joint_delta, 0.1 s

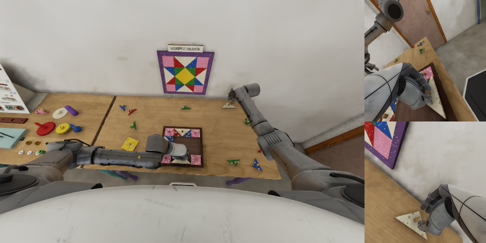R joints 34 25 -18 62 27 -53 10, 772 -346 863, 1 0 -100, 100 8 1, 27, tips 15 29 134, 26 72 135, 7 73 135, -11 43 72. L joints 28 42 -84 125 22 -48 12, 330 19 844, 0 0 -100, -15 99 0, 4, tips 17 -40 134, 26 -62 135, 7 -58 136, -11 -45 64. Torso joints 873. Base. Head 2 57. Camera 126 2 1558, 54 2 -84, 4 -100 0

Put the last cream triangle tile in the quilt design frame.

R506491493466497521494495t501504500i500496500m500496500r500500500 L495504498491495517489496t499496499i499503499m500501499r500500500 B500500500 E499500
